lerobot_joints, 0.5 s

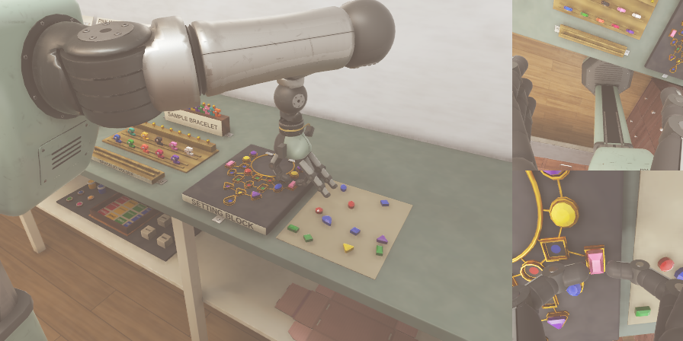R joints 99 54 -120 101 -70 -1 -121, 496 -365 36, -2 -7 -100, -23 -97 7, 15, tips 0 -17 129, 23 101 131, 0 15 131, -23 103 129. L joints 152 4 -140 72 -85 69 -139, 541 141 495, 0 0 -100, 0 -100 0, 126, tips 0 76 145, 23 -74 147, 0 -74 147, -23 -74 147. Torso joints 728. Base. Camera -313 -558 589, 80 29 -53, 33 -94 -1
{"right_j1.pos": 98.7, "right_j2.pos": 54.4, "right_j3.pos": -119.9, "right_j4.pos": 100.6, "right_j5.pos": -70.1, "right_j6.pos": -1.5, "right_j7.pos": -121.5, "right_grip.pos": 12, "right_thumb_x.pos": 0.0, "right_thumb_y.pos": -17.2, "right_thumb_z.pos": 129.2, "right_index_x.pos": 23.0, "right_index_y.pos": 101.2, "right_index_z.pos": 130.5, "right_middle_x.pos": 0.0, "right_middle_y.pos": 15.1, "right_middle_z.pos": 131.2, "right_ring_x.pos": -23.0, "right_ring_y.pos": 102.7, "right_ring_z.pos": 129.1, "left_j1.pos": 152.1, "left_j2.pos": 4.5, "left_j3.pos": -140.2, "left_j4.pos": 72.3, "left_j5.pos": -84.5, "left_j6.pos": 69.2, "left_j7.pos": -139.1, "left_grip.pos": 100, "left_thumb_x.pos": 0.0, "left_thumb_y.pos": 75.7, "left_thumb_z.pos": 144.9, "left_index_x.pos": 23.0, "left_index_y.pos": -74.1, "left_index_z.pos": 146.5, "left_middle_x.pos": 0.0, "left_middle_y.pos": -74.1, "left_middle_z.pos": 146.5, "left_ring_x.pos": -23.0, "left_ring_y.pos": -74.1, "left_ring_z.pos": 146.5, "t1.pos": 727.7, "forward.pos": 0.0, "left.pos": 0.0, "turn_left.pos": 0.0}

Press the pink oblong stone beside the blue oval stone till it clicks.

{"right_j1.pos": 98.5, "right_j2.pos": 54.3, "right_j3.pos": -120.6, "right_j4.pos": 100.2, "right_j5.pos": -71.2, "right_j6.pos": -3.1, "right_j7.pos": -121.6, "right_grip.pos": 11, "right_thumb_x.pos": 0.0, "right_thumb_y.pos": -16.2, "right_thumb_z.pos": 129.2, "right_index_x.pos": 23.0, "right_index_y.pos": 103.2, "right_index_z.pos": 128.5, "right_middle_x.pos": 0.0, "right_middle_y.pos": 15.2, "right_middle_z.pos": 131.1, "right_ring_x.pos": -23.0, "right_ring_y.pos": 102.1, "right_ring_z.pos": 129.4, "left_j1.pos": 152.0, "left_j2.pos": 4.4, "left_j3.pos": -140.4, "left_j4.pos": 72.1, "left_j5.pos": -84.5, "left_j6.pos": 69.3, "left_j7.pos": -139.2, "left_grip.pos": 100, "left_thumb_x.pos": 0.0, "left_thumb_y.pos": 75.7, "left_thumb_z.pos": 144.9, "left_index_x.pos": 23.0, "left_index_y.pos": -74.1, "left_index_z.pos": 146.5, "left_middle_x.pos": 0.0, "left_middle_y.pos": -74.1, "left_middle_z.pos": 146.5, "left_ring_x.pos": -23.0, "left_ring_y.pos": -74.1, "left_ring_z.pos": 146.5, "t1.pos": 727.6, "forward.pos": 0.0, "left.pos": 0.0, "turn_left.pos": 0.0}
